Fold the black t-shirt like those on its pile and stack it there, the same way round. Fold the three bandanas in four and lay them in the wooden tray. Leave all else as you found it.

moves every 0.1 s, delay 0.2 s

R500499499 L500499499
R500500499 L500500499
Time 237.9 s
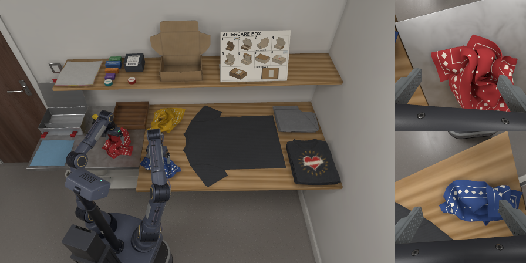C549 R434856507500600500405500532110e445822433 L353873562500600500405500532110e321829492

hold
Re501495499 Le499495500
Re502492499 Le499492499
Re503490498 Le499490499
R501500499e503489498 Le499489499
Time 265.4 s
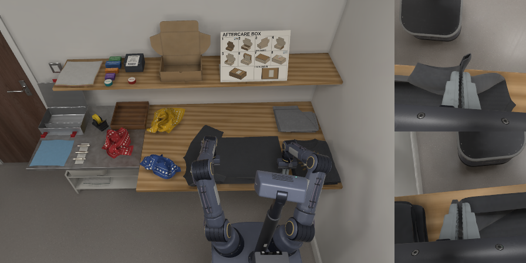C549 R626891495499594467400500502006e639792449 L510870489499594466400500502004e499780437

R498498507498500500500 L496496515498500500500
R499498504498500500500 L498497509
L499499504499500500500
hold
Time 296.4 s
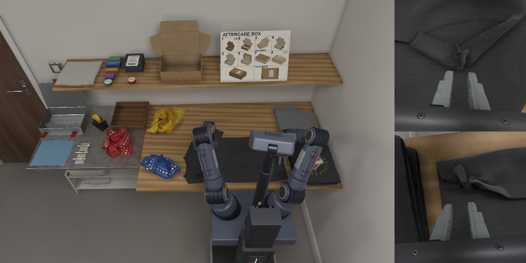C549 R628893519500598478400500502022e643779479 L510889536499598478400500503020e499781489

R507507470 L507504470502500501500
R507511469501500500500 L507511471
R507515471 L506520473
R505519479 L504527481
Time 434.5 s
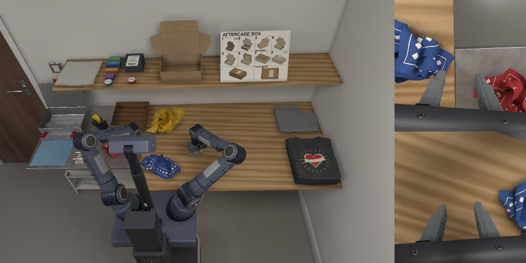C549 R492870524500600500408500461039e539788466 L394867532484599505402483510042e355771478

R510505499500483500500 L522503502502504507500
R509505499500483500500 L521504502502503507500
R507506499500482500500 L520504501502503507500
R506506499500482499500e508511501 L520504501501504507500
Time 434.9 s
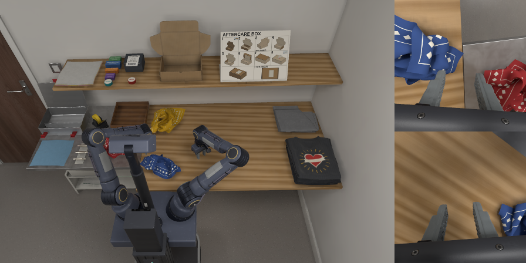C549 R497872524500600500421500439036e543792464 L404869533474596509405473515042e363773485

R504506499500482499497e508512502 L520505501501504507500
R503506499500482500500e508511502 L520507501501504507500
R503506499500482500500e507510501 L520508501501504508500
R503506499501482500500e507511501 L521509500501505508500
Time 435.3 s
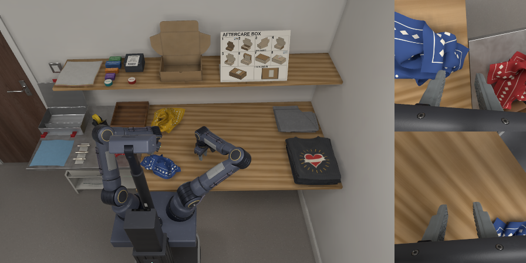C549 R500875524500600500440500420036e546796464 L413871534465593512409463519042e374776492

R502507499501482500500 L520511500501505508500
R501507499500482500500 L518512500501504508500
R501507499500483500500 L515514501501504507500
R501507499500482500500 L511514501501504507500
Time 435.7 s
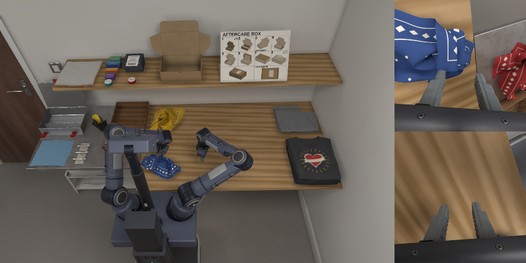C549 R501878524500600500464500407033e549800464 L421875534455588516416452524042e386780498

R500507499500482500500 L506514500500504507500
R499507499500483500500 L500516501500503505500
R499508499500483500500e505513505 L493518502
R499507499500484500500e505512504 L488518503
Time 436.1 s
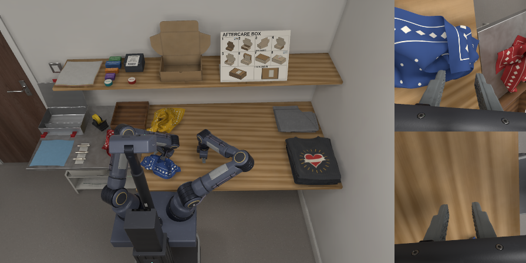C549 R502882524499600500489500401033e551804465 L426882535447582519423443529042e397786502

R499506499501487500500e504510503 L487516503
R499504499501491499500 L489512502e495506507
R499502499500494499500 L492509501
R499500499500497500500 L495504500
